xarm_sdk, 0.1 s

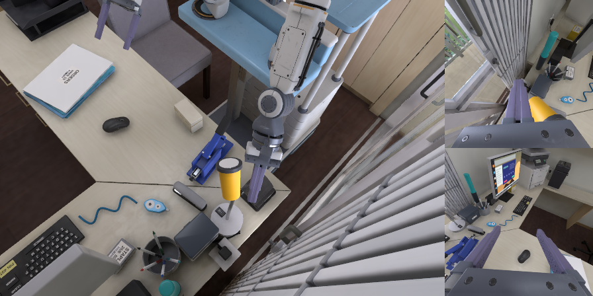R 674 -183 1219, 76 30 -57, 40 -91 5, 80. L 705 410 1149, 56 36 -75, 58 -81 4, 0. Camera 940 487 1855, -35 -28 -89, -71 71 5
right.set_servo_cartesian([674.0, -183.0, 1218.8, 174.8, -55.0, 27.9])
right.set_gripper_position(850)
left.set_servo_cartesian([705.2, 410.0, 1148.5, 177.3, -41.5, 37.3])
left.set_gripper_position(0)

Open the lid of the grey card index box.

right.set_servo_cartesian([674.2, -190.1, 1218.7, 174.6, -54.9, 26.9])
left.set_servo_cartesian([774.3, 387.0, 1139.8, 177.6, -45.8, 43.0])
